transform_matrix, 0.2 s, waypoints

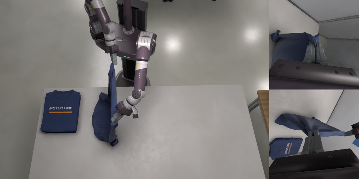R 318 57 476, 53 34 -78, 36 74 57, 4. L 672 208 459, 69 -41 -59, 25 -63 73, 7. Base. Camera 1006 475 1732, -40 -16 -90, -36 93 -1
right matrix: -0.767 0.361 0.530 0.318 0.581 0.740 0.338 0.057 -0.271 0.567 -0.778 0.476; gripper: 0.004
left matrix: 0.673 0.252 0.695 0.672 0.658 -0.632 -0.409 0.208 0.336 0.733 -0.592 0.459; gripper: 0.007
base: 0.000 0.000 0.000

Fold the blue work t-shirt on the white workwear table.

right matrix: -0.784 0.445 0.433 0.299 0.603 0.711 0.360 0.098 -0.148 0.544 -0.826 0.434; gripper: 0.003
left matrix: 0.676 0.256 0.691 0.654 0.656 -0.636 -0.406 0.249 0.336 0.728 -0.597 0.419; gripper: 0.003
base: 0.000 0.000 -0.001
